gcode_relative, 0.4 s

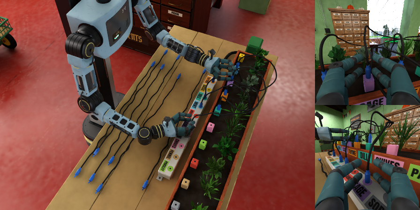R 568 -187 72, 71 70 3, 70 -71 2, 24, tips 18 -20 131, 19 20 131, -19 20 131, -19 -20 131. L 656 89 166, 98 -21 3, -21 -98 -4, 20, tips 18 18 131, 19 -18 131, -19 -19 131, -19 18 131. Base. Camera 753 -911 1202, -26 53 -81, 90 43 0

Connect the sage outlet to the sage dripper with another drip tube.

T1 G91 G1 X-1.9 Y-2.4 Z0.3 A-0.1 B0.3 C0.3 S23.1
T1 M100 (middle) 0.0 -1.0 0.5
T2 G91 G1 X-2.8 Y0.9 Z0.5 A0.2 B0.1 C-0.3 S19.2
T2 M100 (ring) 0.0 -1.5 0.3
